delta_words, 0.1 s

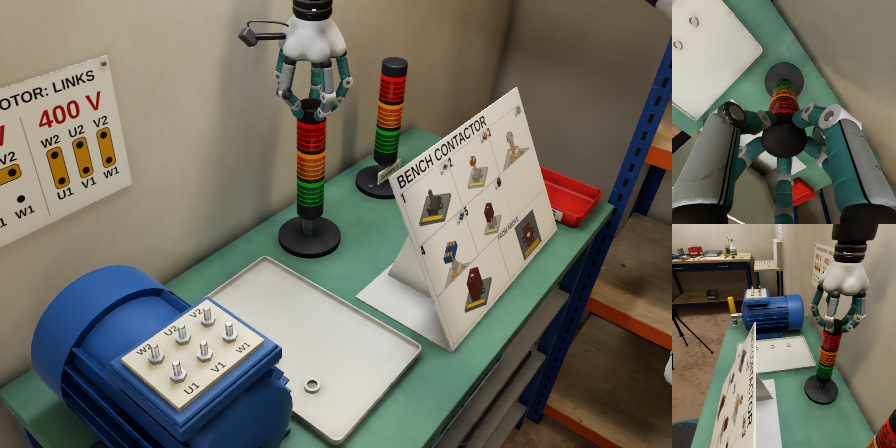R -23 455 919, 0 100 0, 68 0 73, 41, tips 0 -27 146, 26 -8 146, 17 23 146, -17 24 146, -27 -8 145. Camera 737, 2 61 80, 100 -4 0

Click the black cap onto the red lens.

R down 13 near 1 close 15t500534477i455516461m472462462r529461461l543514464
